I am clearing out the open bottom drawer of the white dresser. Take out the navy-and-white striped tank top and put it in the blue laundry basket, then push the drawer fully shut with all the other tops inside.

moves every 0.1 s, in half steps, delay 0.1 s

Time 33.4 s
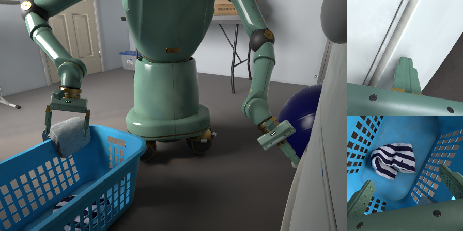C523 R406596434485595472404479484110e374498486 L601612409552564443432571517000e586525488

L524504483
hold
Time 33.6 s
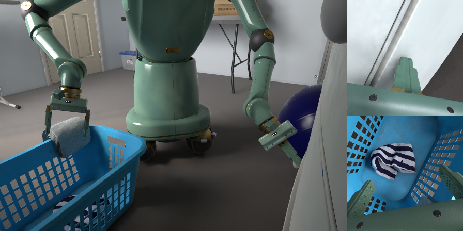C523 R406596434485595472404479484110e374498486 L601612408552564443432571517000e586525487

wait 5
L524504483
L526504480
L528504480
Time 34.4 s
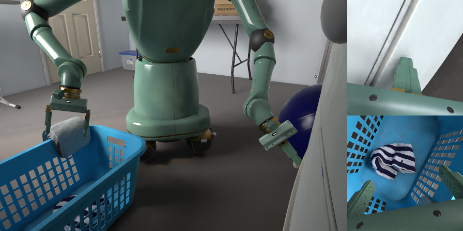C523 R406596434485595472404479484110e374498486 L601612408552564443432571517000e586525487

L528504480
hold
